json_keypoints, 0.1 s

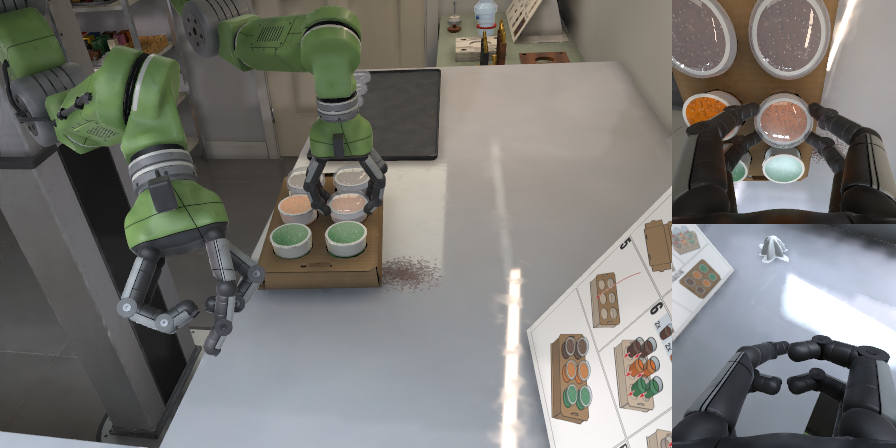R 409 -528 181, 36 -61 -71, -87 -50 0, 0, tips 0 0 147, 18 11 108, -18 11 108, -18 -11 108. L 463 -119 71, 1 0 -100, 100 10 1, 52, tips 20 33 146, 18 -34 145, -18 -33 145, -18 33 146. Base. Camera 618 -856 545, -20 80 -56, 98 17 -9
{"right": {"points": [365.8, -454.6, 266.1, 417.2, -522.8, 181.2, 399.9, -532.9, 181.1], "thumb": [0.4, 0.0, 146.6], "index": [18.4, 11.2, 108.4], "middle": [-18.4, 11.2, 108.2], "ring": [-18.4, -11.3, 108.3]}, "left": {"points": [461.8, -118.5, 190.8, 498.3, -115.2, 71.0, 426.9, -122.1, 70.5], "thumb": [19.7, 33.4, 145.7], "index": [18.4, -34.4, 145.3], "middle": [-18.4, -33.1, 145.3], "ring": [-18.4, 32.8, 145.7]}, "base": [0.0, 0.0, 0.000]}

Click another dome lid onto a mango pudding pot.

{"right": {"points": [368.3, -455.6, 265.2, 419.5, -523.9, 180.2, 402.2, -533.9, 180.2], "thumb": [0.5, -0.1, 146.6], "index": [18.4, 11.4, 108.6], "middle": [-18.4, 11.3, 108.4], "ring": [-18.4, -11.4, 108.2]}, "left": {"points": [462.7, -118.3, 189.9, 491.9, -115.2, 69.9, 433.3, -120.8, 69.9], "thumb": [19.7, 32.3, 145.8], "index": [18.4, -33.4, 145.3], "middle": [-18.4, -32.1, 145.3], "ring": [-18.4, 31.8, 145.7]}, "base": [0.1, -0.1, 0.000]}
